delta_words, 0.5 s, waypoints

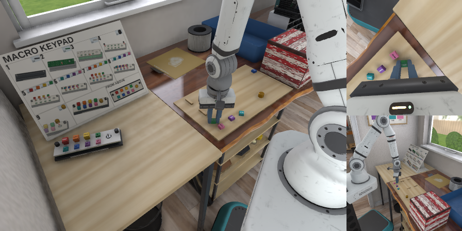R 123 554 543, 0 100 1, -100 0 0, 17. Base. Camera 577, -3 70 72, 100 4 0

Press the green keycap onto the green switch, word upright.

R left 10 up 35 near 2 cw 7 close 17 B500500500
